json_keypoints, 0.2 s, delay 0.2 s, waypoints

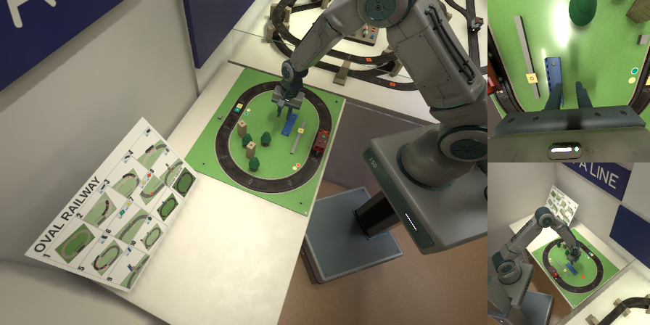R 333 -402 867, 0 -1 -100, 79 -61 0, 27. Base. Camera 689 192 1617, -16 -48 -86, -96 28 2
{"arm": {"points": [332.6, -400.7, 986.6, 314.1, -387.4, 866.5, 351.0, -415.8, 866.7]}, "base": [0.0, 0.0, 0.000]}

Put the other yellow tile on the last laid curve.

{"arm": {"points": [274.0, -345.0, 972.9, 255.4, -330.9, 852.9, 292.6, -358.7, 852.9]}, "base": [-1.2, 0.0, 0.000]}
